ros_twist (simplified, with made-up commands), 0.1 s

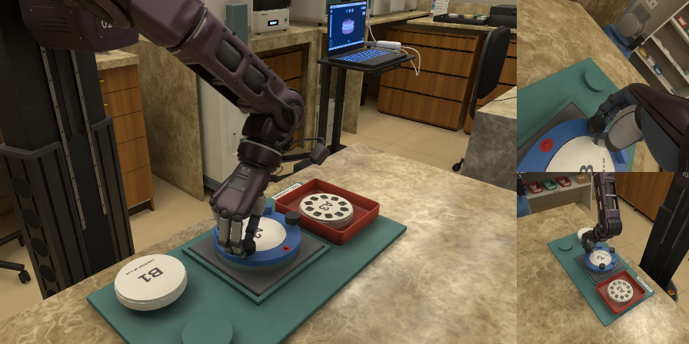R 494 -242 65, -1 1 -100, -23 -97 0, 14, tips 8 25 104, 19 53 105, 5 49 104, -8 35 48, -18 34 44. Base. Camera 699 -678 427, -34 82 -45, 92 39 0

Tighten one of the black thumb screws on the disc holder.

twist: {linear: {x: 0.005, y: 0.008, z: 0.003}, angular: {x: 0.00, y: -0.03, z: -1.00}}
gripper: {position: 0.000}
thumb: {thumb_x: 0.000, thumb_y: 0.000, thumb_z: 0.000}
index: {index_x: 0.000, index_y: 0.000, index_z: 0.000}
middle: {middle_x: -0.008, middle_y: 0.011, middle_z: 0.006}
ring: {ring_x: 0.000, ring_y: 0.000, ring_z: 0.000}
little: {little_x: 0.000, little_y: 0.000, little_z: 0.000}
cmd_vel: {linear: {x: 0.000, y: 0.000}, angular: {z: 0.00}}
